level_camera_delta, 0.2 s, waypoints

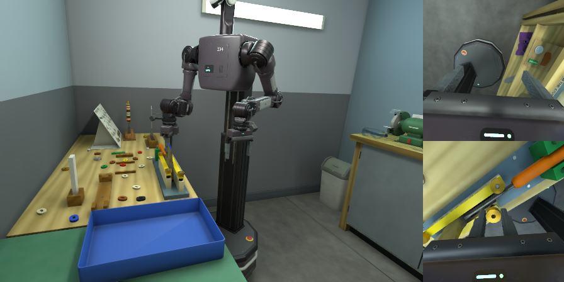R -192 345 1117, 0 100 0, 19 0 98, 27. L 141 340 1059, 0 100 0, -88 0 -48, 110. Base. Camera 1252, 1 26 97, 100 -5 0

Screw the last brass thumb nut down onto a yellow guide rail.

R505503498500501500474 L500500500500500500500 B500500500
